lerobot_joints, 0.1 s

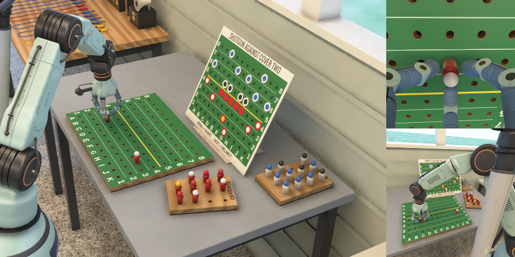R joints -62 27 97 -12 48 -7, 234 464 58, 1 5 -100, 24 97 5, 29, tips 0 -23 146, 19 11 146, -19 11 146. Torso joints 162. Base. Camera 190 -1247 1092, 17 82 -55, 98 -20 1
{"j1.pos": -61.6, "j2.pos": 27.4, "j3.pos": 96.9, "j4.pos": -12.2, "j5.pos": 47.9, "j6.pos": -7.2, "grip.pos": 21, "thumb_x.pos": 0.0, "thumb_y.pos": -23.2, "thumb_z.pos": 146.4, "index_x.pos": 19.3, "index_y.pos": 11.5, "index_z.pos": 145.9, "middle_x.pos": -19.5, "middle_y.pos": 11.4, "middle_z.pos": 146.1, "t1.pos": 162.4, "forward.pos": 0.0, "left.pos": 0.0, "turn_left.pos": 0.0}

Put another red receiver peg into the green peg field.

{"j1.pos": -61.6, "j2.pos": 25.2, "j3.pos": 96.3, "j4.pos": -11.7, "j5.pos": 50.7, "j6.pos": -8.0, "grip.pos": 20, "thumb_x.pos": 0.0, "thumb_y.pos": -22.4, "thumb_z.pos": 146.7, "index_x.pos": 19.7, "index_y.pos": 11.7, "index_z.pos": 145.8, "middle_x.pos": -20.0, "middle_y.pos": 11.5, "middle_z.pos": 146.0, "t1.pos": 162.4, "forward.pos": 0.0, "left.pos": 0.0, "turn_left.pos": 0.0}
